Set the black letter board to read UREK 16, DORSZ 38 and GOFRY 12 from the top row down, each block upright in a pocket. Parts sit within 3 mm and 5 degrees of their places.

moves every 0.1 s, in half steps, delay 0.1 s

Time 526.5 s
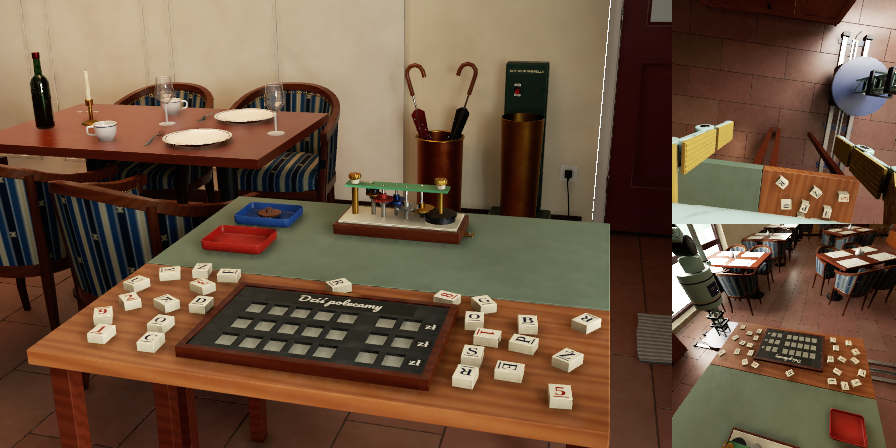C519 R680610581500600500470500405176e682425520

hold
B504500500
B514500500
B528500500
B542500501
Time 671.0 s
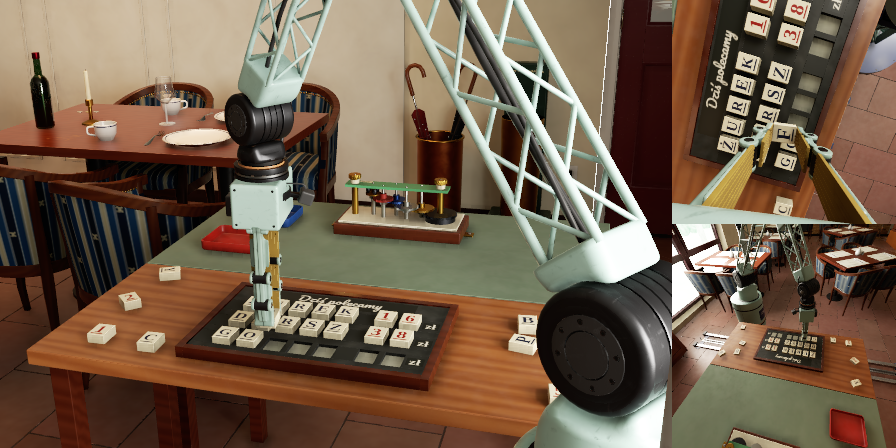C519 R466656580499600501479501402043e511476527

R510522472496516498500
R504522488498508498500
R500520496
R500514500
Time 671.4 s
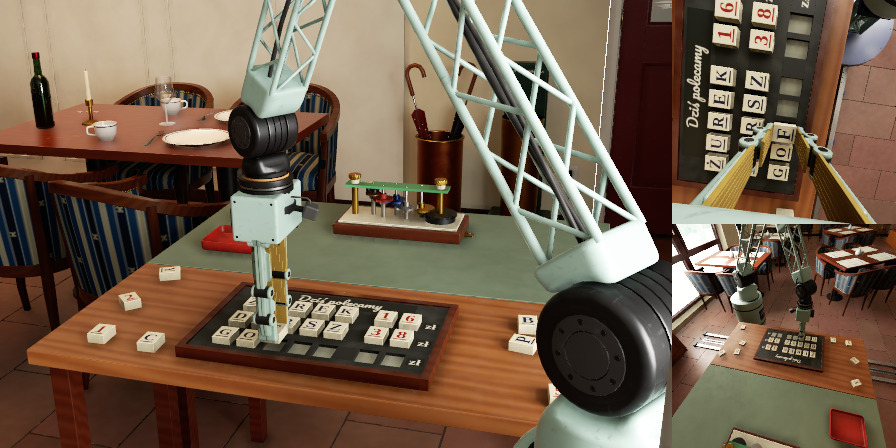C519 R468660576500600500471500404043e510476527

hold
R500500500500500500500
hold
hold
hold
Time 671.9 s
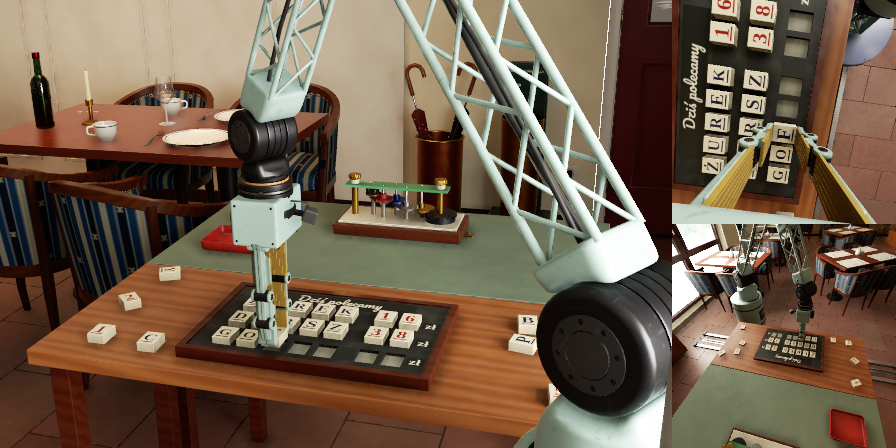C519 R468662576500600500471500404043e509478528

R498502500
R498506500500502500500
R498508500
R500510500
R500510500
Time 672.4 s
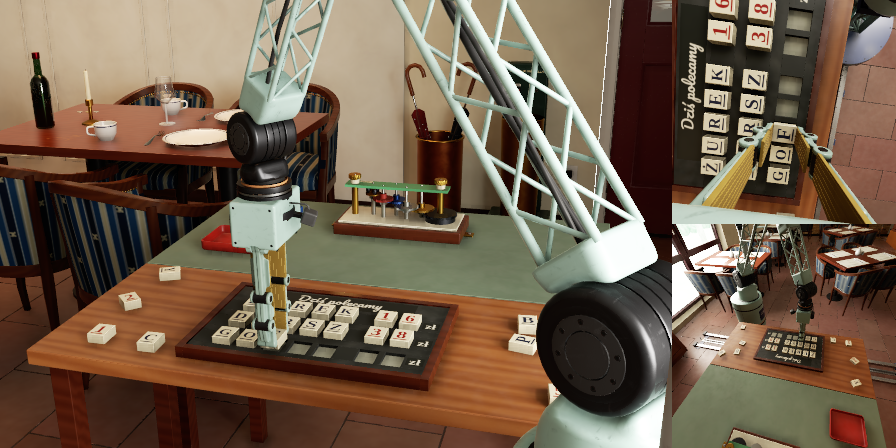C519 R467663576501600500470500405043e508478529

R502510500
R500506500
hold
hold
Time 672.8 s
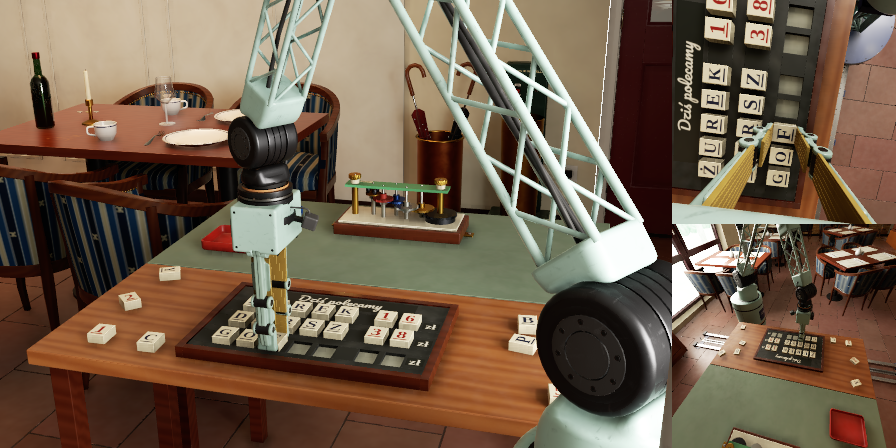C519 R468664576500600500470500405043e507479530

R500500500500500500513
hold
hold
hold
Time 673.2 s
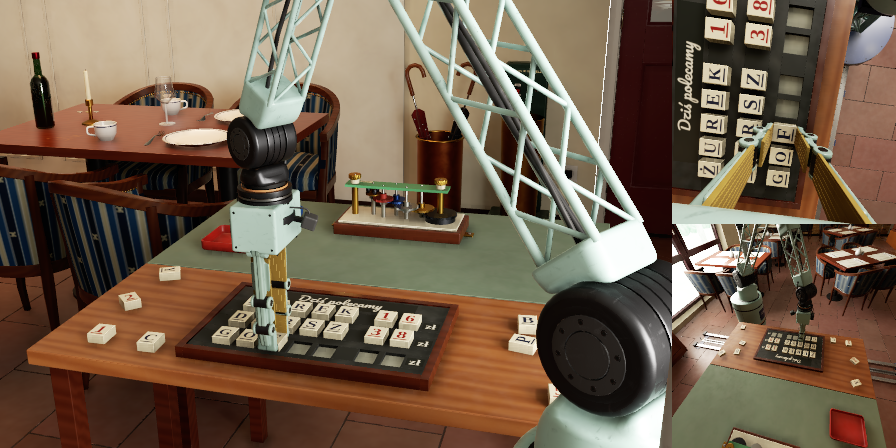C519 R468664576501600500470500405043e507479530

hold
hold
hold
R500488500
R502476500
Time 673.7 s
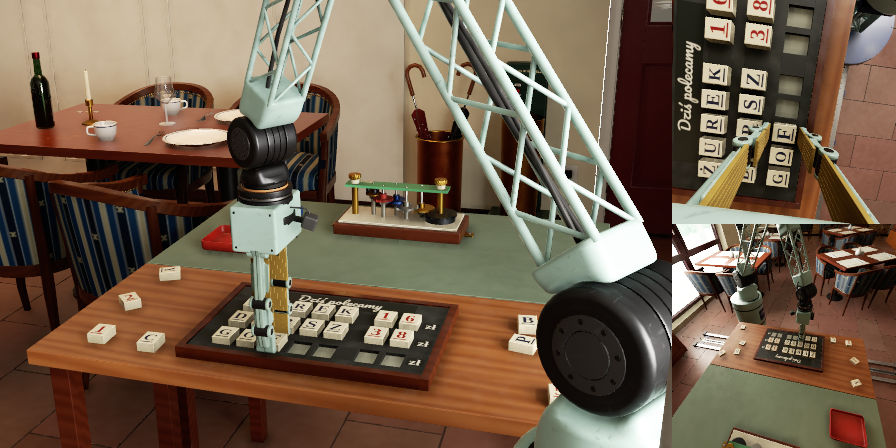C519 R468664576501600500470500405056e508479529

R514470502
R530476504500504500500
R564482509500508500500
R596488513500512500500
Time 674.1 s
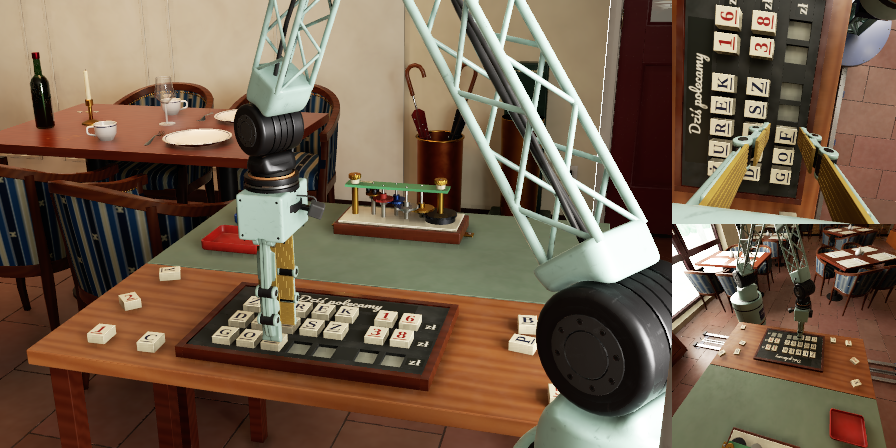C519 R474659577501600500468500405056e514475527

R628492520500514500500
R644496520498518500500
R652500520500518498500
R656500520500518496500
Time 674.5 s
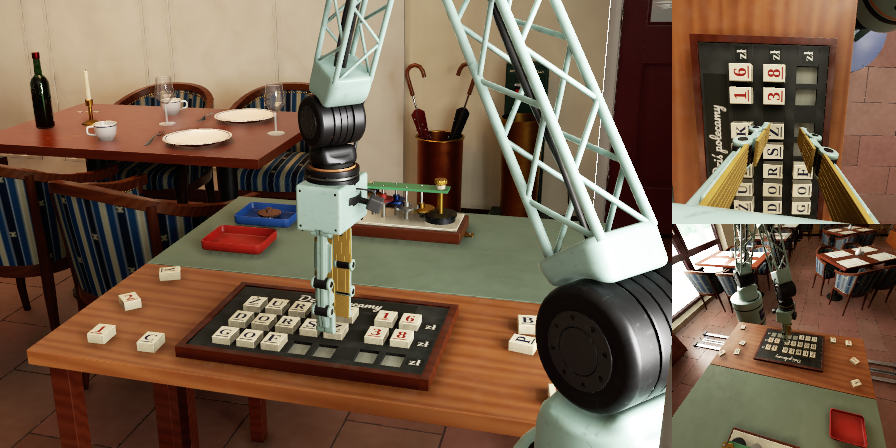C519 R502657581498600500457499410056e531470531

R654500520500518496500
R654500522500518494500
R650500520500518494500
R648502518500518494500
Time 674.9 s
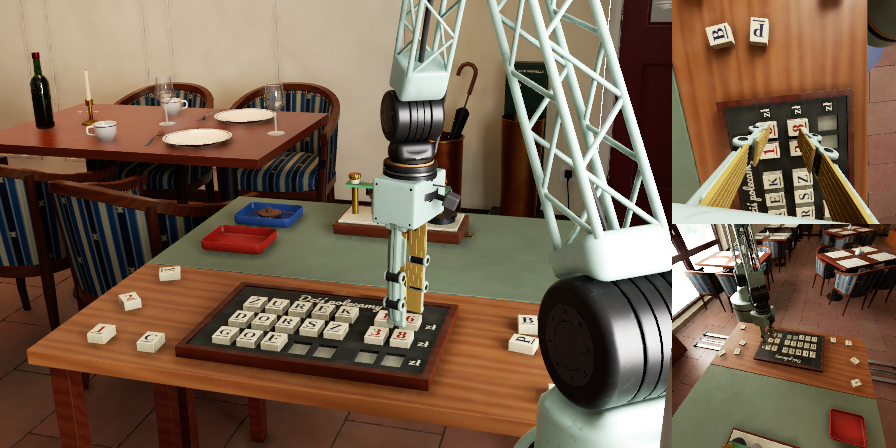C519 R533657585498600500446498416056e550468534

R648502520500518494500
R648500520500518494500
R648500520500518492500
R648500520500516492500
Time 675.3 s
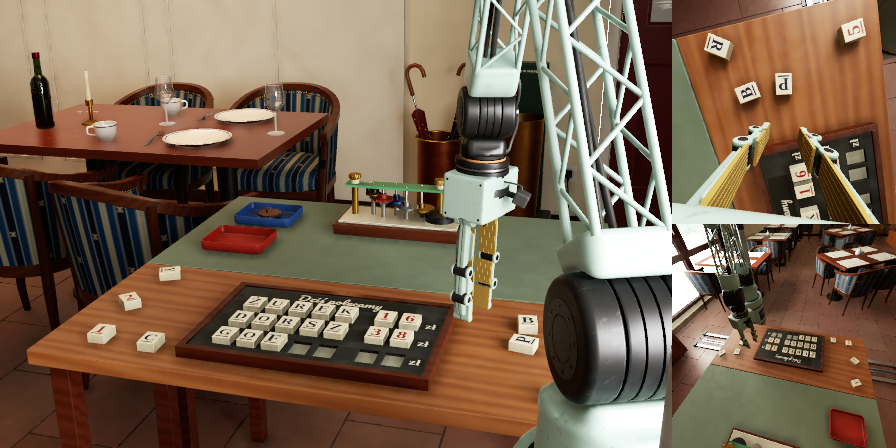C519 R563657589497600500436498424056e569467537

R648504520500516492500
R652506520500518494500
R646510520500518494500
R632514518500516494500
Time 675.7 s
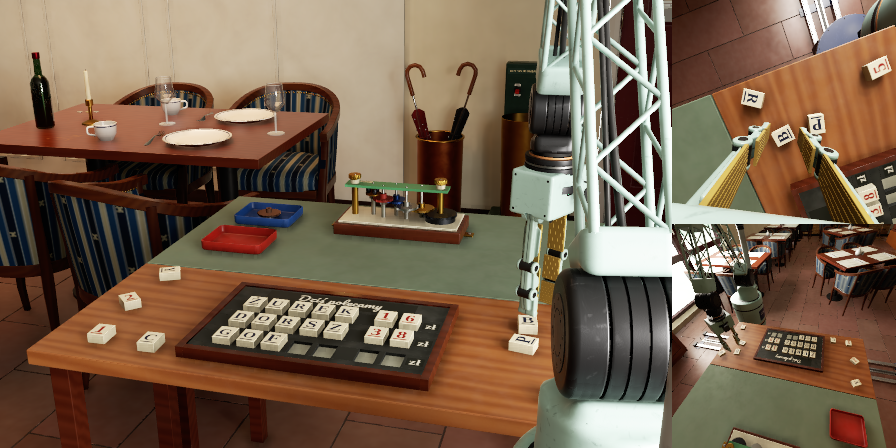C519 R594658593497600499427497432056e588469540

R600516513500512492500
R568516509500508492500
R534512507
R514506504
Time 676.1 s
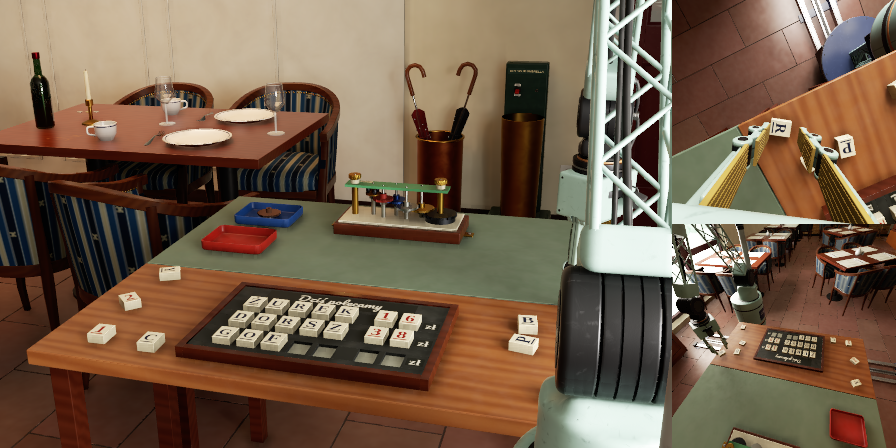C519 R609661595498600500423498437056e597472542

hold
R500500500
hold
R500508502
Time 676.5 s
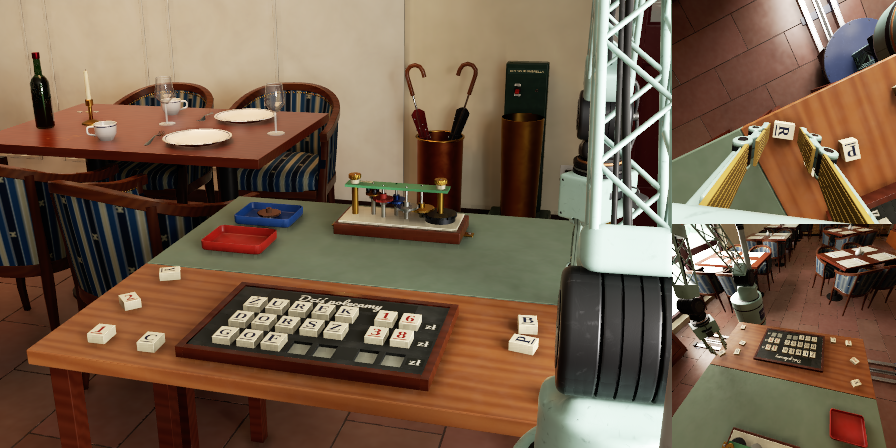C519 R609662595500600500423500436056e596472542

R500518502500502500500
R500528502
R500528500500502500500
R500522500
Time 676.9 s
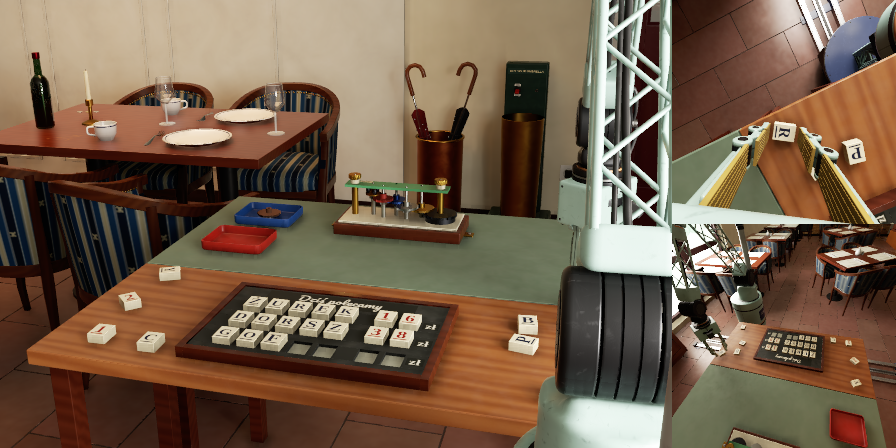C519 R609666595500600499422500437056e597475546

hold
R500502500
hold
R500500500500500500478
hold
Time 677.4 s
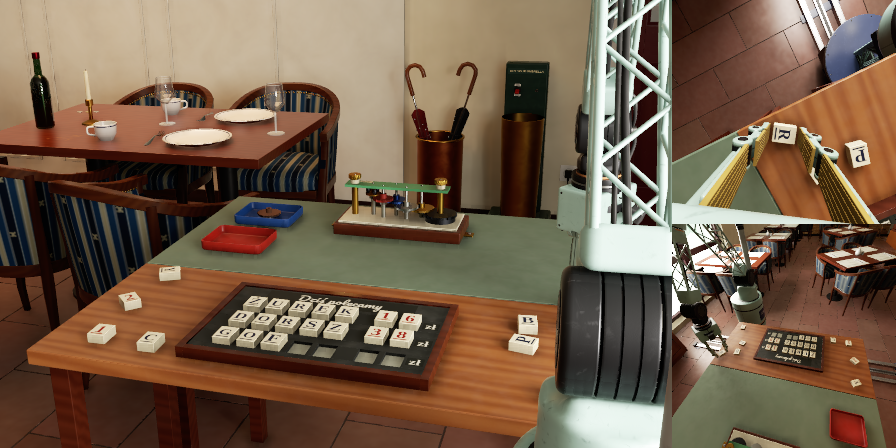C519 R609668595500600500422500438056e597476547

hold
hold
hold
hold
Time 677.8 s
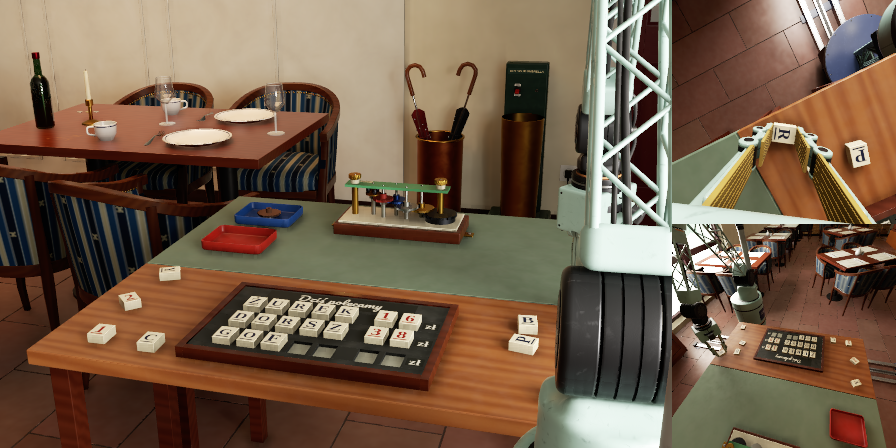C519 R609668595500600500422500438043e597476547

hold
R500490500
R500476500
R490460498500504500500
R478452498500512500500
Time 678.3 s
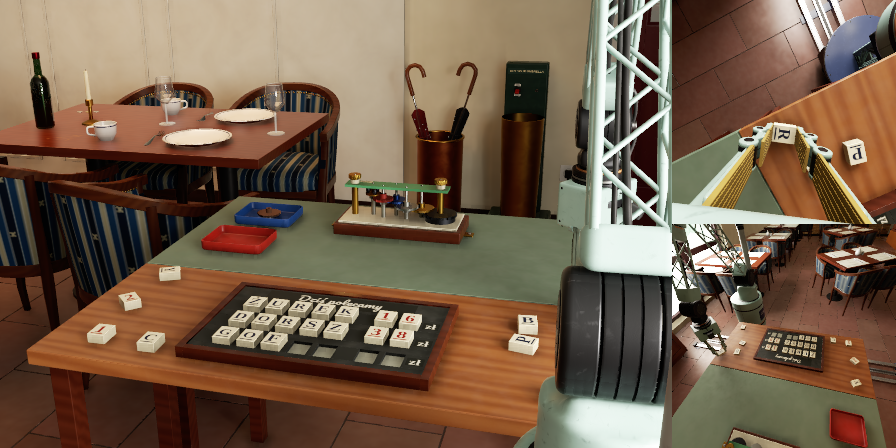C519 R609664595500600500422500438043e597475546

R450456491500528500500
R422468487500544500500
R400484483500554500500
R390494480498560502500
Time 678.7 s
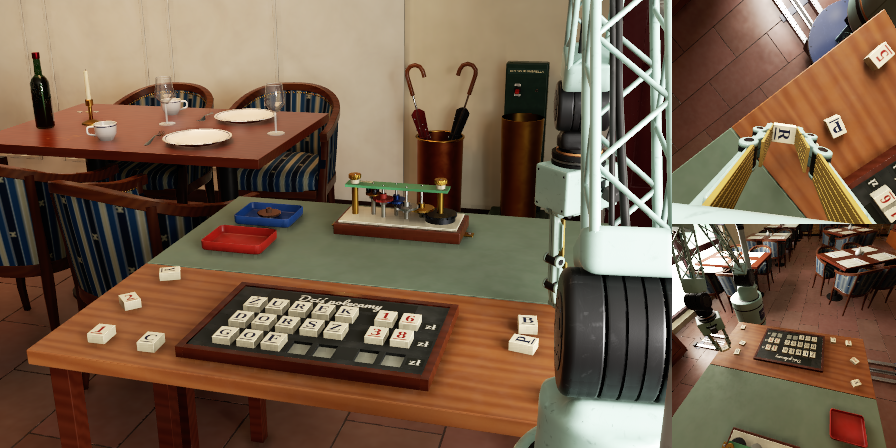C519 R597656593501600500409501458043e589469538

R388500480498562504500
R388502478500562504500
R388500478500560504500
R390500480500560504500
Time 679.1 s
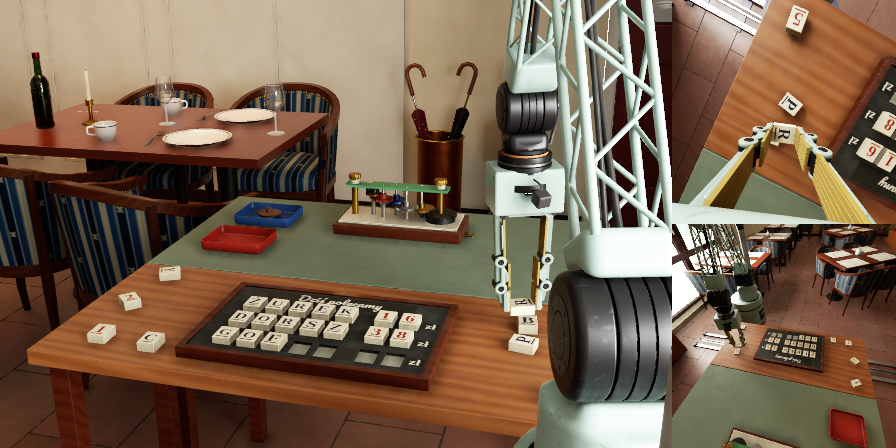C519 R572656589503600501400503506043e571466535

R390500480500560506500
R390500480500560506500
R390500478500560506500
R390502480498560506500
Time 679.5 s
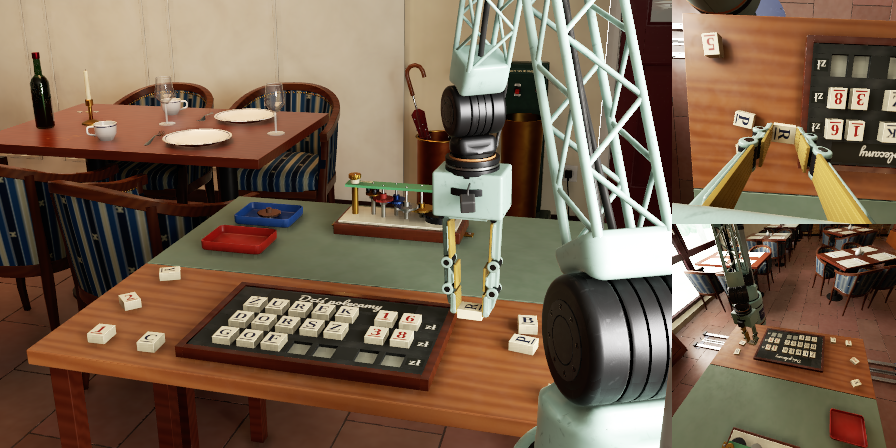C519 R552656586503600501410502543043e561466534

R390502480498562506500
R386500480498562504500
R386500478500562504500
R384500480500564504500
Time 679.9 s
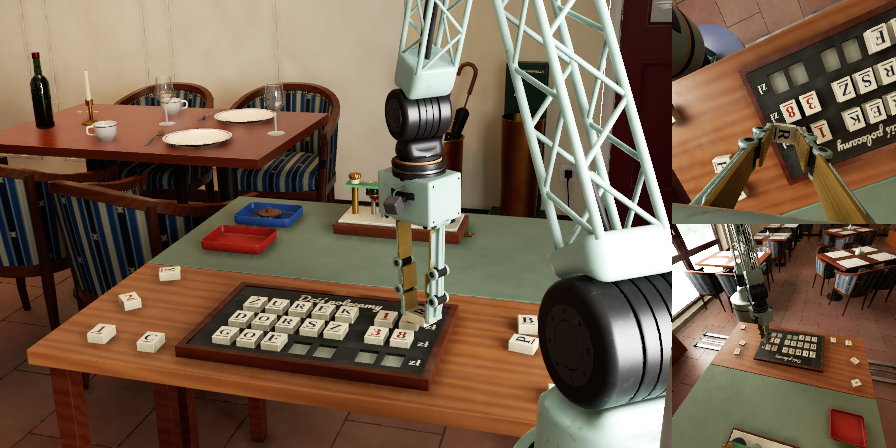C519 R529656581503600500437502578043e547466531

R384502480500564506500
R384502480500562506500
R386502478500562506500
R386500480500562506500
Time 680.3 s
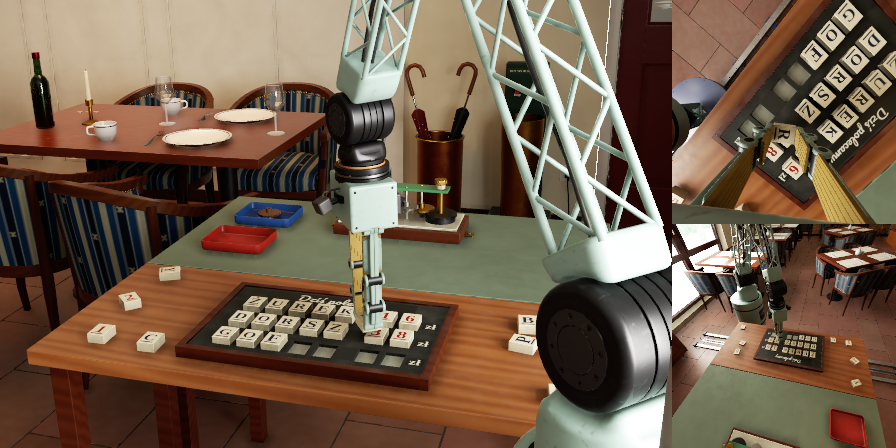C519 R506656577503600500477500597043e533468528

R388502480498562506500
R400504483498556504500
R422510487500544504500
R448516491500528504500
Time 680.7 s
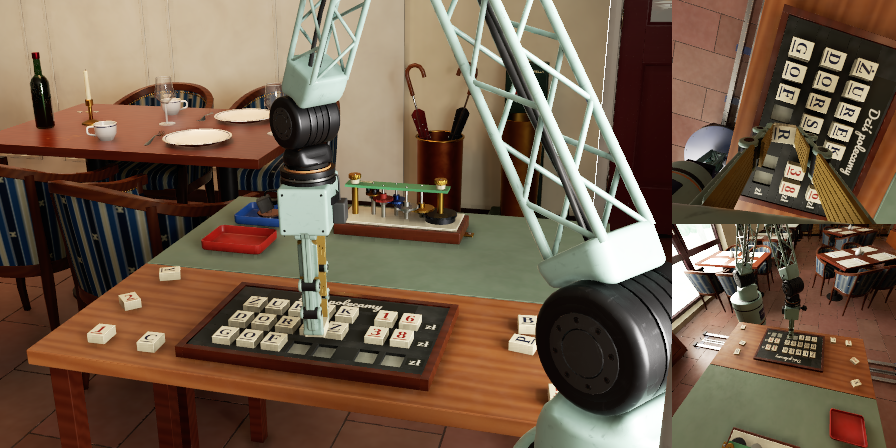C519 R483657573502600500522500598043e518471525

R470522496500516506500
R484522498498508504500
R494520500
R498514502500500502500
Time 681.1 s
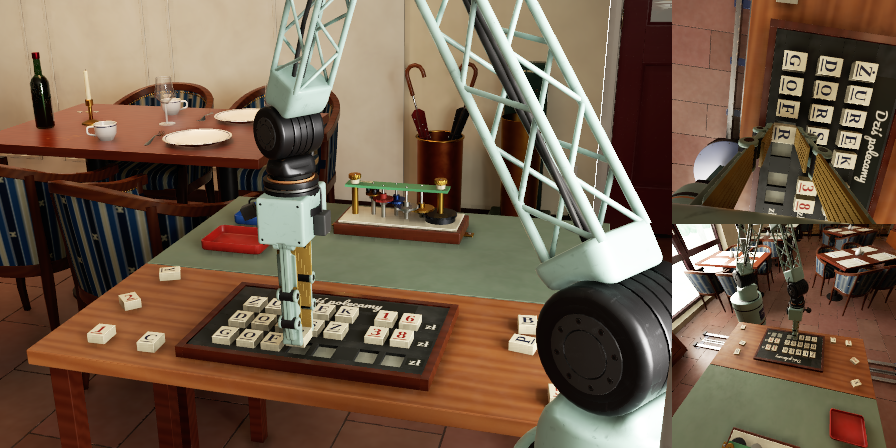C519 R479661573501600499530501596043e515474527

hold
hold
hold
R502500500
R502504500
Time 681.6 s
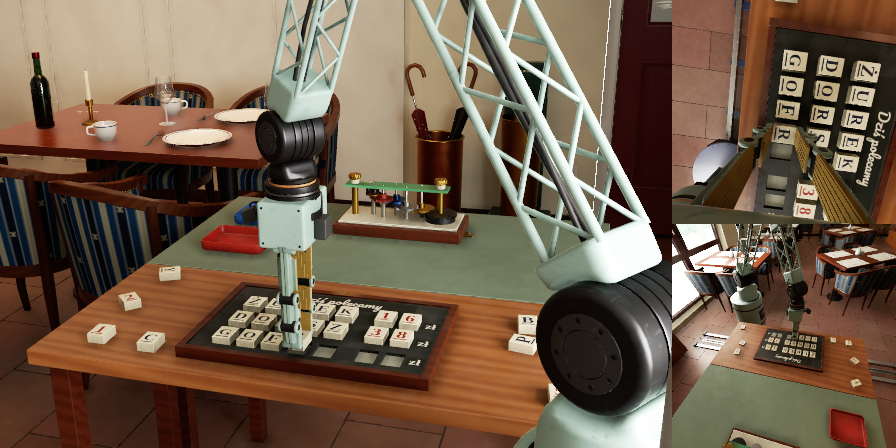C519 R479662573500600499529501596043e515474527

R502506502500502500500
R500508502
R500508500
R500512500
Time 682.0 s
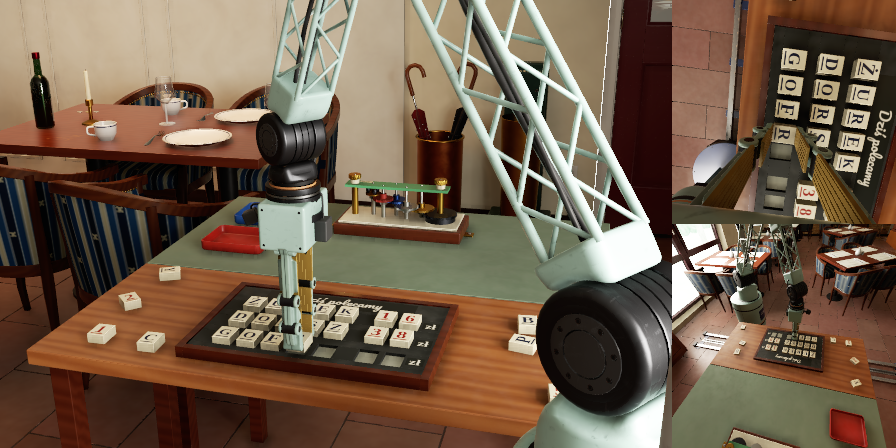C519 R479663573500600499530501595043e514475529

R500510500
hold
hold
R500500500500500500513
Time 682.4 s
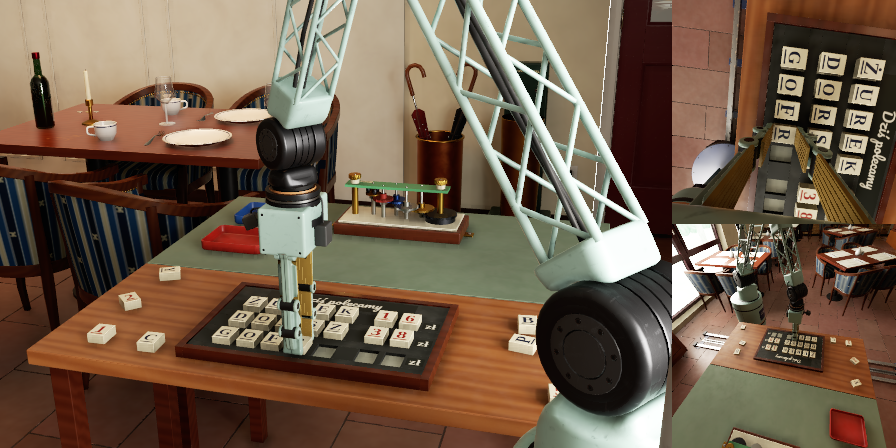C519 R479664573500600499530501595043e513476529

hold
hold
hold
hold
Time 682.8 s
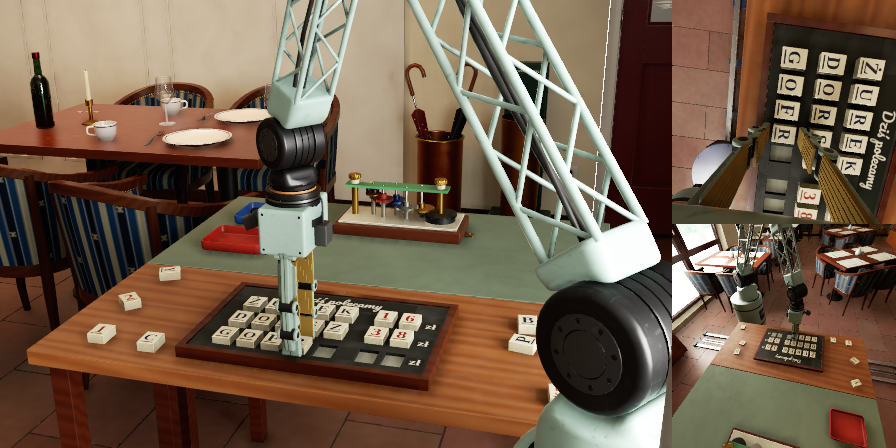C519 R479664573500600499530501595056e513476529

R500488500
R500476500500498500500
R492470510500492500500
R482474524500486500500
R461482547500470500500
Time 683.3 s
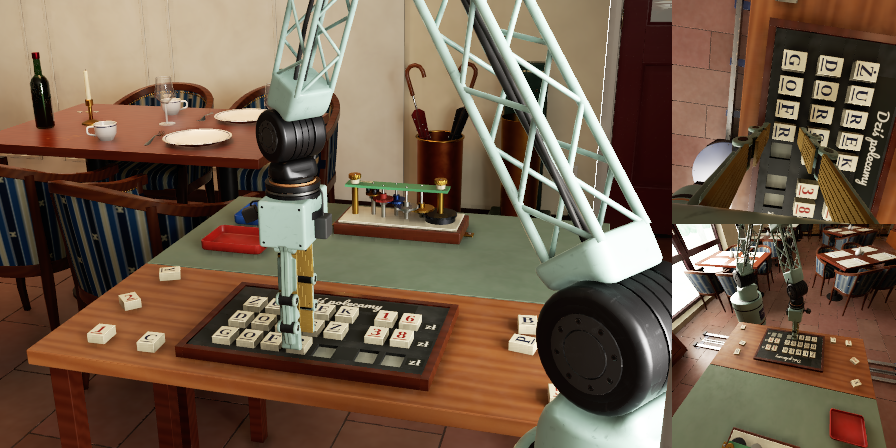C519 R478660573500600500528500596056e515474527

R443488569500456500500
R425496593500442500500
R414500605500434500500
R408502613502430502500
